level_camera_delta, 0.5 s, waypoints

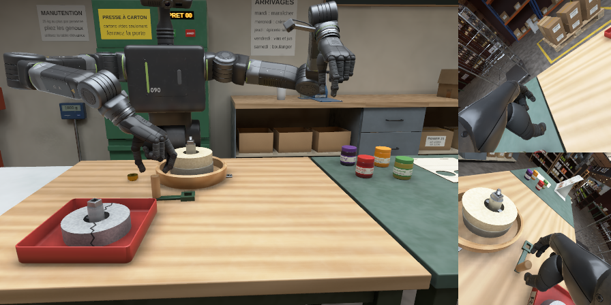R -190 237 708, 0 100 0, 100 0 5, 43, tips 15 18 124, 24 76 125, 6 76 125, -10 40 66, -22 39 60. L 258 54 789, 0 100 0, -12 0 99, 33, tips 15 -13 124, 15 -80 125, 6 -43 74, -10 -41 66, -21 -39 60. Camera 326, 0 27 96, 100 0 0

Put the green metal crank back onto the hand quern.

R500536500500497500501t500500500i500499500m500500500r500500500l500500501 L500500500500500500501t500500500i500500500m500499499r500500499l500500499
